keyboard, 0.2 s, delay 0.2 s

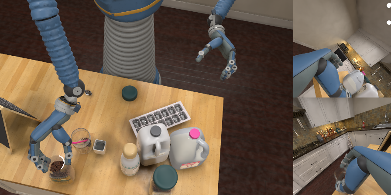R -311 1069 321, 20 71 -68, -96 1 -28, 63, tips 27 28 198, 37 116 200, 7 117 200, -22 109 194. L 385 1053 828, -59 14 -80, -80 2 60, 122, tips 26 -1 198, 37 -148 200, 7 -149 199, -22 -149 194. Camera 1246, 4 86 51, 100 -5 0

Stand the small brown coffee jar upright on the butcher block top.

R> d1 r1 w1 x15
